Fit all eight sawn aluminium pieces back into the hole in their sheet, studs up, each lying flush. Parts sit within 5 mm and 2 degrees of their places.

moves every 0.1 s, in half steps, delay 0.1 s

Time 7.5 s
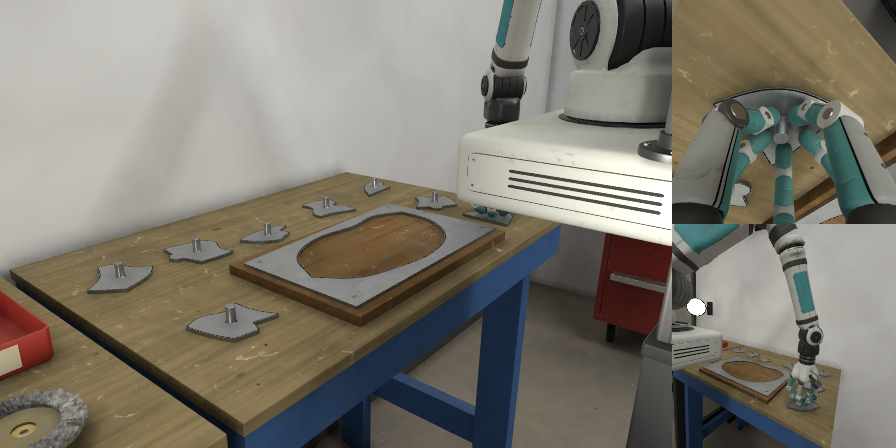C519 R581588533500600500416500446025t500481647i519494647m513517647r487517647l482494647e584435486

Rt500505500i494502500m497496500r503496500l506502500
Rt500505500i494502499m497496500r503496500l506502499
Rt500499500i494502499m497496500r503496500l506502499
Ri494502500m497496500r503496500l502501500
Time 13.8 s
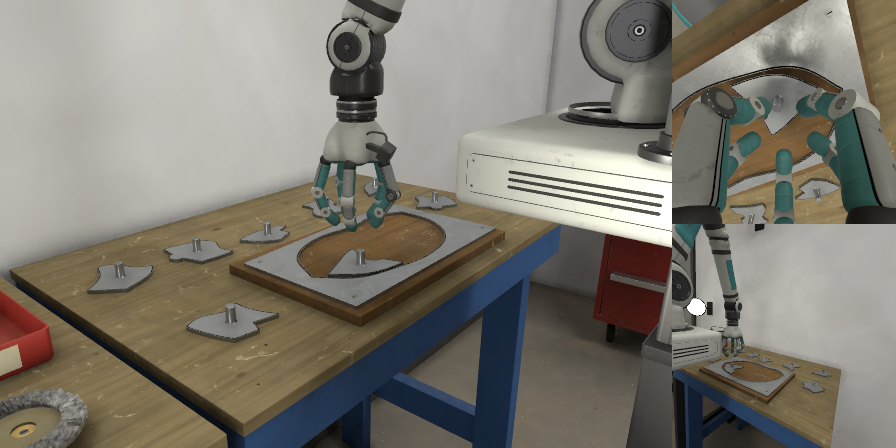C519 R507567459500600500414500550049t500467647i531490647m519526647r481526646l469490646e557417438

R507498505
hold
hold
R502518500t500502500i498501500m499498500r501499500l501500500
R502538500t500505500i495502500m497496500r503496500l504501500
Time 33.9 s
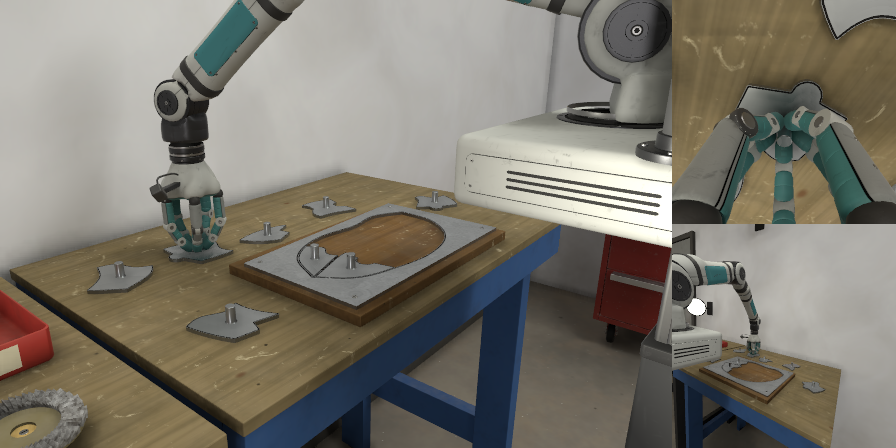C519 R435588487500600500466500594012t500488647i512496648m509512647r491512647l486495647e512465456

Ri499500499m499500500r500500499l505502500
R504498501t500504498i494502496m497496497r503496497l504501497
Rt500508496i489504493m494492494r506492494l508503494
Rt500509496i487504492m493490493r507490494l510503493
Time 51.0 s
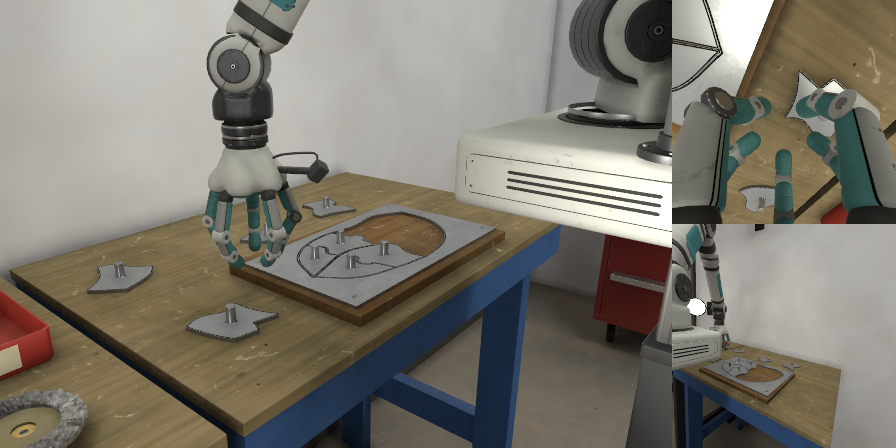C519 R466571428500600501409501459049t500467647i530490646m519526646r481526646l469490646e532430427

R471498451498490502500
R484498469
R494498487500498500500
R501498496500498500500
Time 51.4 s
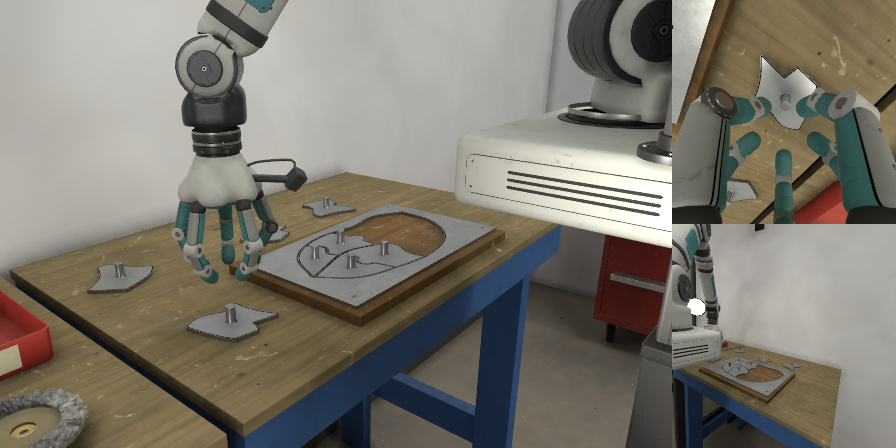C519 R462571420500600500411500455049t500467647i530490646m519526646r481526646l469490646e530432423

hold
hold
R502516500t500502500m499499500r501500500l501500500
R504536501t500505500i496501500m497496500r503497500l504501500
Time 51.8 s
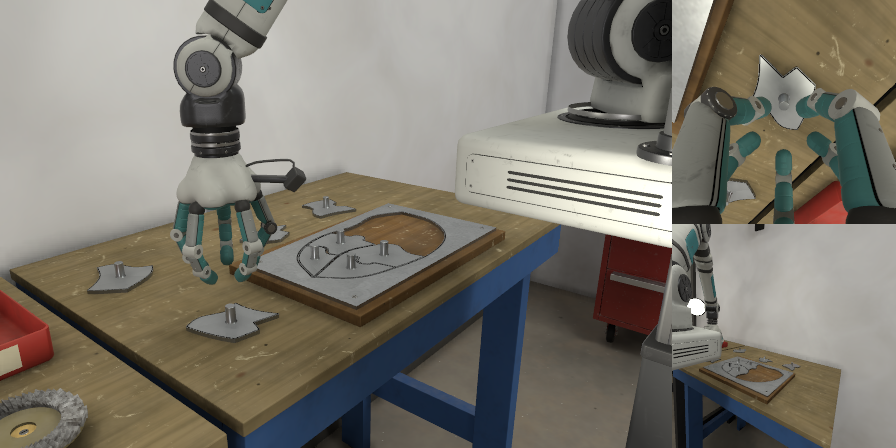C519 R462573420500600500411500454048t500468647i530490646m519526646r481526646l469490646e529433423

R504550501
R502554500t500505500m497496500l504502500
R502550500t500505500i496501500m497496500r502497500l504502500
R504540501t500505500i496501500m497496500r502497500l504502500
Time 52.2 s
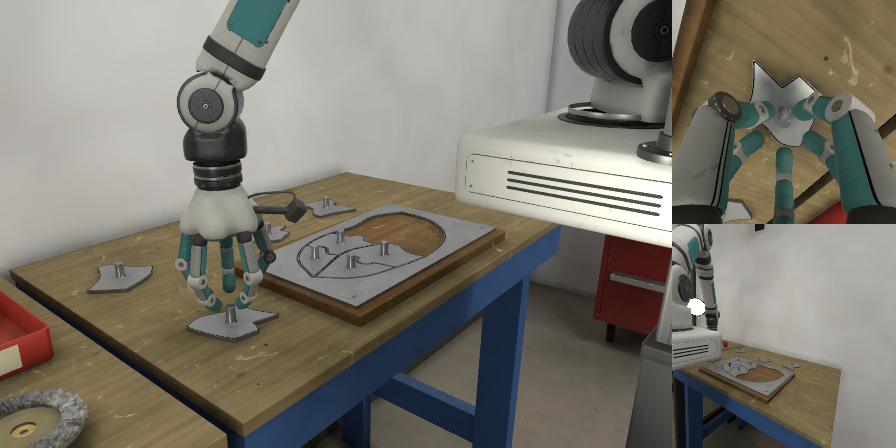C519 R462584420500600500411500454037t500474647i526491646m515521646r483523646l474492647e522439423

R504524501t500505500i496501500m497496500r502497500l505501500
R504512501t500505500i496502500m497496500r502497500l505501500
Rt500505500i496502500m497496500r502497500l505501500
R502500498t500505500i496502500m497496500r502497500l505502500
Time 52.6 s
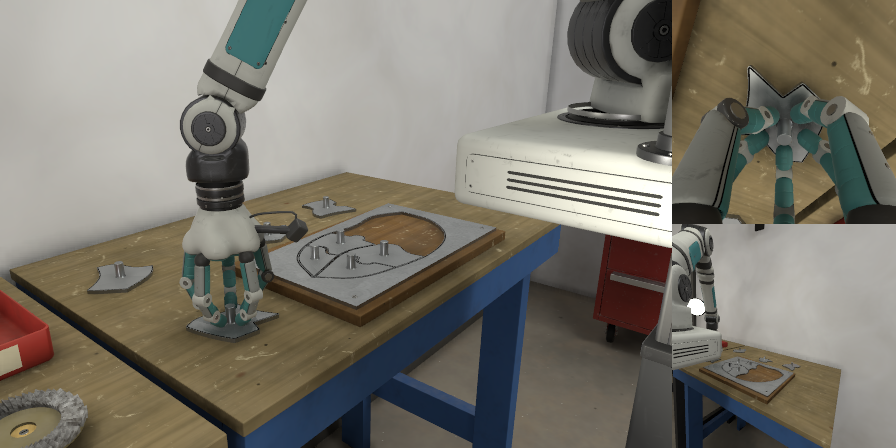C519 R462588420500600500411500454025t500481647i521493646m512516647r486519646l480493647e520442423

Rt500505500i496501500m497496500r502497500l505502500
Rt500505500i496501500m497496500r502497500l505502500
Rt500505500i496501500m497496500r502497500l505502500
Rt500505500i496501500m497495500r502496500l505502500
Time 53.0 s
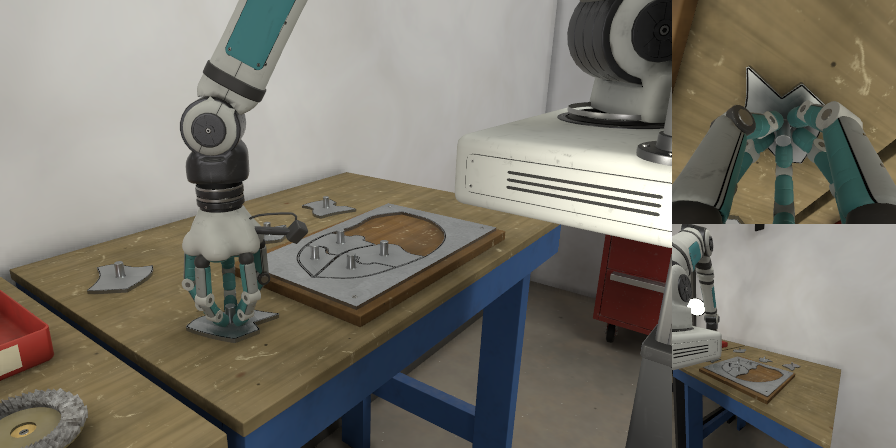C519 R462588420500600500411500454015t500487647i517495646m509512647r488516646l485495647e520442423

Rt500500499i496501500m497495500r503496500l506502500
Rt500499499i495502500m499499499r503496500l506502499
Ri495502500r503496500l501500499
Ri495502500r503496500
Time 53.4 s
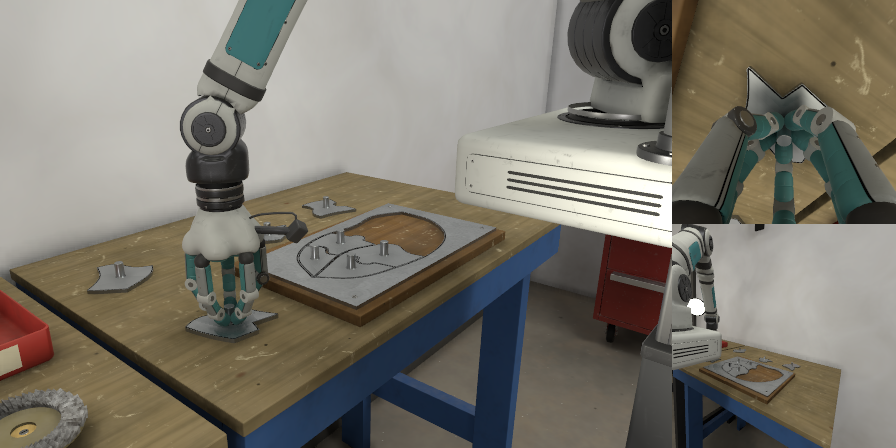C519 R462588420500600500411500454013t500486646i513496647m509511648r491512647l487496648e520442423

R502496500i500500499r502498500
R504482501t500503499i495502497m496494497r503496497l508503497
R506464503500498502500t500506497i490503494m493491494r506493494l513504494
R518444513500492502500t500508496i487504492m491488492r507490492l515505492
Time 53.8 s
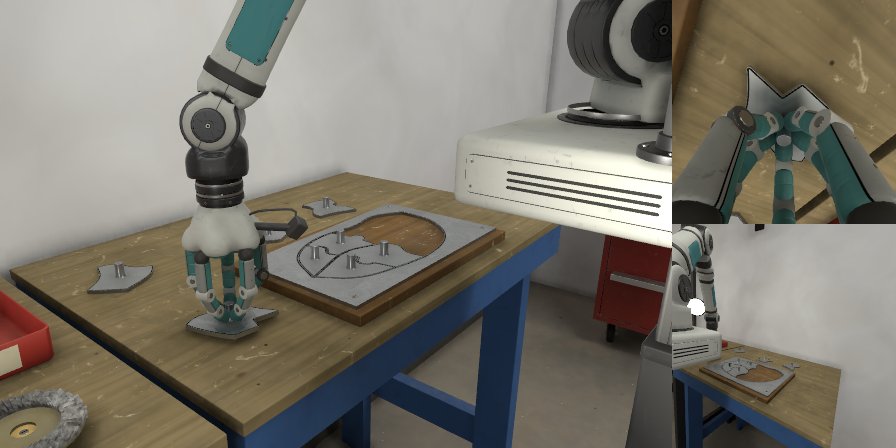C519 R462585420500600500411500454010t500487646i512496647m508510647r492511646l488496647e523439423

R534434527500482500500
R558442547500468500500t500507496r506491494
R577458564500456500500r506492494
R590478576500448498500
